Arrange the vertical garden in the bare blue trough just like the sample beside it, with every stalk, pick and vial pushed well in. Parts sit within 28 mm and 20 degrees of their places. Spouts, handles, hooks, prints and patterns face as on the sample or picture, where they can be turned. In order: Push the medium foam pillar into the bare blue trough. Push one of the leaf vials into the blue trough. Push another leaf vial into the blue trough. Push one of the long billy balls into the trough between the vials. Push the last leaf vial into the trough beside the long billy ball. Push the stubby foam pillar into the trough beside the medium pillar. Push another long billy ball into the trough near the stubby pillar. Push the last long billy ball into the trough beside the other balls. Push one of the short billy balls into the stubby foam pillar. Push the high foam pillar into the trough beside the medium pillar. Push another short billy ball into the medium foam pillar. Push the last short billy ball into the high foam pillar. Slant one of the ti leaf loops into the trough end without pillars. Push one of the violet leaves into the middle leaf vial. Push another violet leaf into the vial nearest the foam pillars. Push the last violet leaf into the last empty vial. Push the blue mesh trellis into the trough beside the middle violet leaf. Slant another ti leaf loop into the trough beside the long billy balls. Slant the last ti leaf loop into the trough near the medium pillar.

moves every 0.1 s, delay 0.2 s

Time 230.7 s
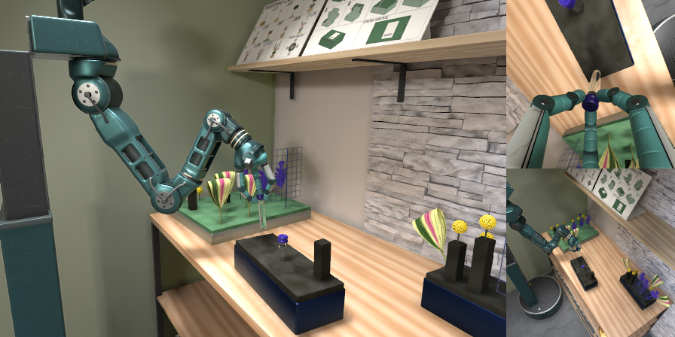C512 R507571483526596503417521551021t500482652i517510652m483510652e439573492

hold
hold
R501505499
R502511497i489492494m511492494
R502515496i489492494m511492494
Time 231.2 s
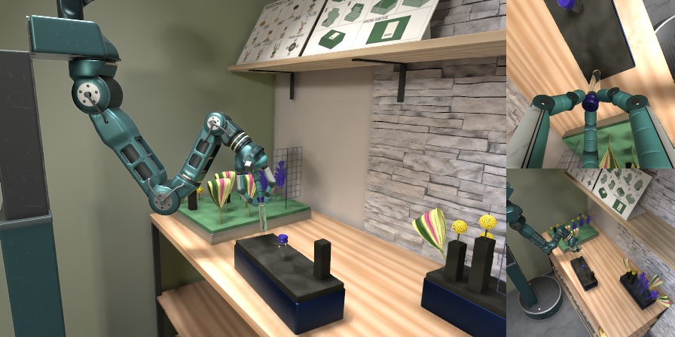C512 R507572483527596502417522551021t500482652i517510652m483510652e438573492

R501515496i489492494m511492494
R501516496i489492494m510492494
R501517496i489492495m510492495
R502519496i489492494m510493495
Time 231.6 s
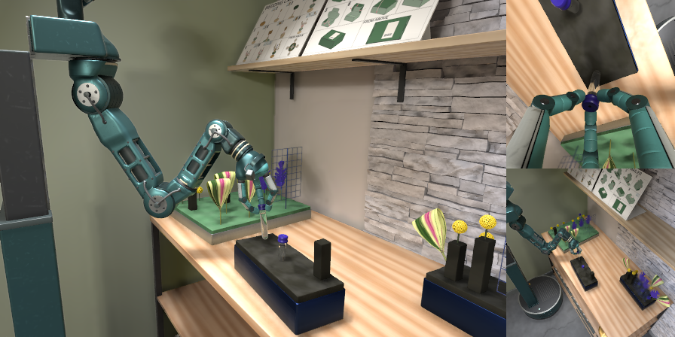C512 R508578481527596502417522551021t500482652i517510652m483510651e434576491

R503521496i489492494m510492495
R503521495i489492494m510492495
R502519495i489492494m510492495
R501513497i489492494m510492495
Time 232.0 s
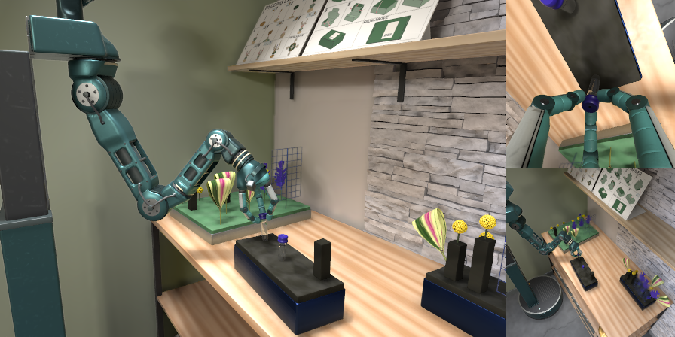C512 R509584480527596503417522551021t500483652i516510652m483510651e430578490

Ri489492495m510492495
Ri489492495m510492495
Ri489492495m510492495
Rt500508497i492494496m508494497
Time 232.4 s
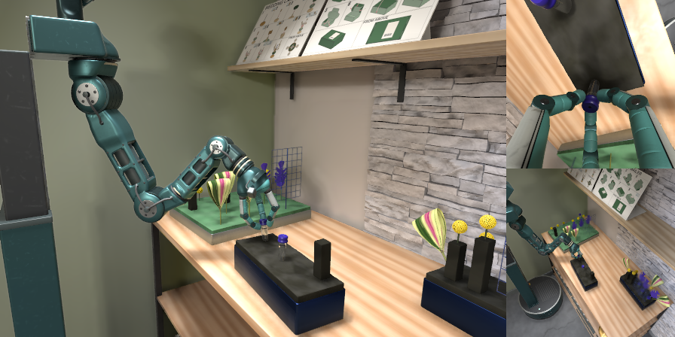C512 R509587479527596502417522551021t500482652i516510652m483510652e429578490

R500502499t500503499i497498499m503498499
Rt500499500i501500500m499500500
R500500500t500499500i501501500
R500498500t500498500i502501500m499501500
R499492502t500498500i502501500m499501500
R498486503t500493500i505503500m495503500
R497479506t500490500i507504500m492505500
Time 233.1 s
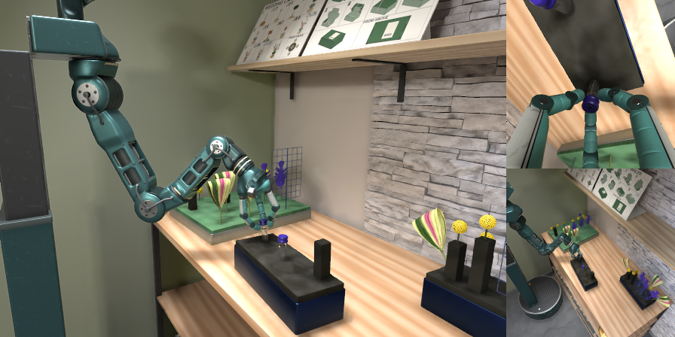C512 R509587479527596502417522551026t500480652i518511652m481511652e430578490

R496474510m494504500
R493471518500498500500i504502500m497502500
R489469527500495500500
R486467534500493499500
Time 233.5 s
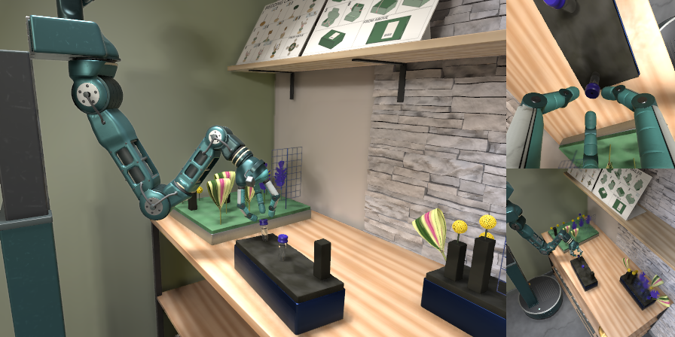C512 R508577483527596502417522551042t500471653i525514652m474515652e435575492

R484467539501491499500
R486469543501490499500
R490471546500490499500
R496474548500490497500
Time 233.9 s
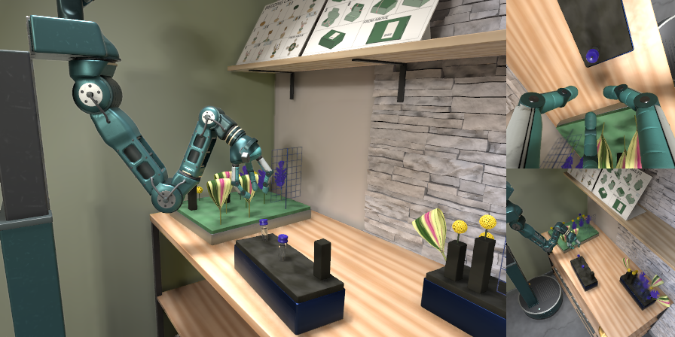C512 R502564497528596506412524542043t500470652i526515653m474515652e442571499

R500477549500490496500
R500482551501489497500
R499487553501489499500
R498492554501489501500
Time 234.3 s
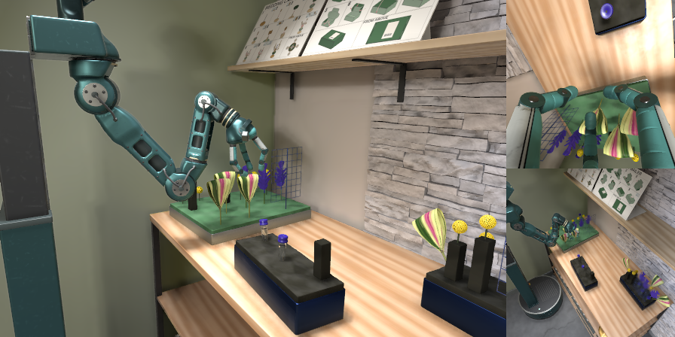C512 R500553518532594510408528528044t500470652i526515653m474515652e446565512

R499494554501489501500
R501495555501489500500
R504496555501488499500
R506497555501488499500
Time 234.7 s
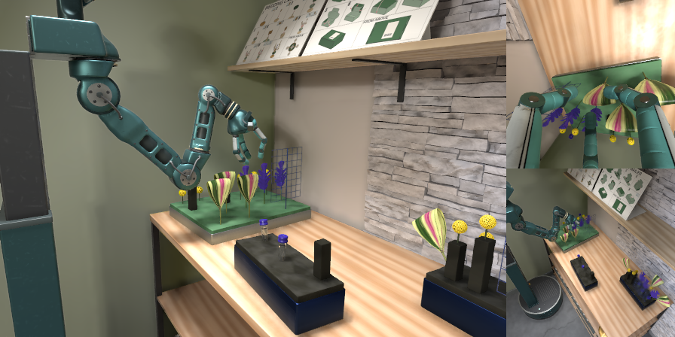C512 R500550541529594515405527514044t500470652i526515653m474515652e445561524

R507499554501488499500
R508500554501489498500
R510502553501489498500
R511504554502488498500
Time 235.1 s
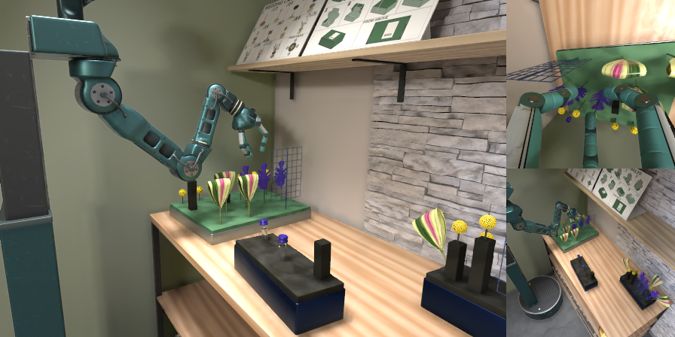C512 R502549564527594520404528497044t500470652i526515653m474515652e444556533

R512506553502488498500
R513509553501489498500
R514510552501490498500
R514513551502490498500
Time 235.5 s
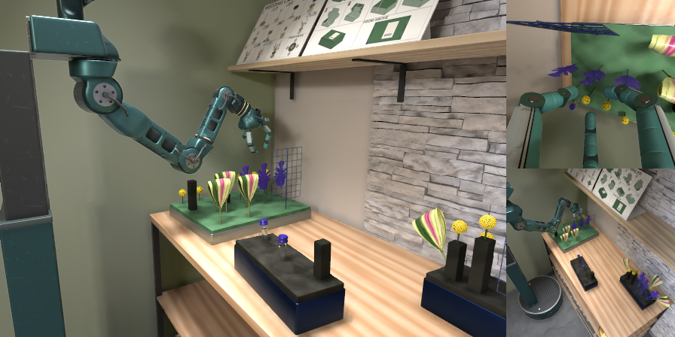C512 R507551587525593526406530481044t500470652i526515653m474515652e444551540

R514516550502490498500
R513521547501491498500
R513525541501492498500
R510527531502494498500
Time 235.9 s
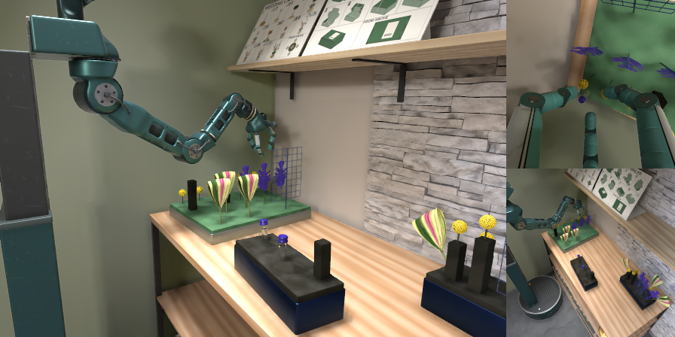C512 R512557609523593530411532468044t500470652i526515653m474515652e445543547

R507527520502496499500
R504522510501498499500
R502515503
R501508500
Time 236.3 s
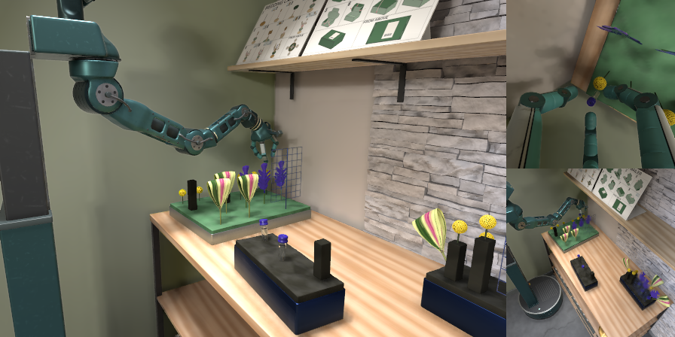C512 R515568621521592532414533461044t500470652i526515653m474515652e445539549

hold
hold
hold
hold
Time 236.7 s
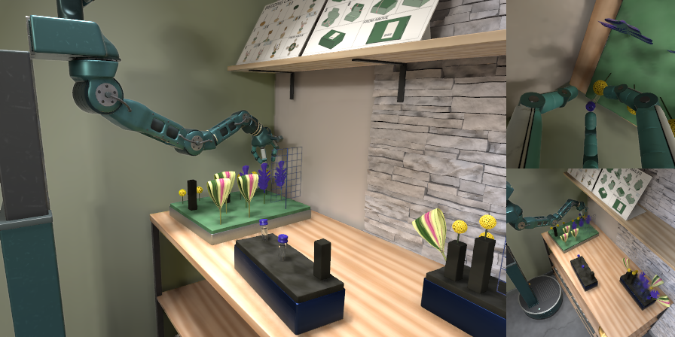C512 R516570621522592532414534461044t500470652i526515653m474515652e445540549

hold
R500500499
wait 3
R501506499t500501500i498499500m501499500
R501513499t500505499i494496498m505497499
R501520499t500501500i499499500m501500500
R500523500t500505498i495497498m505497498
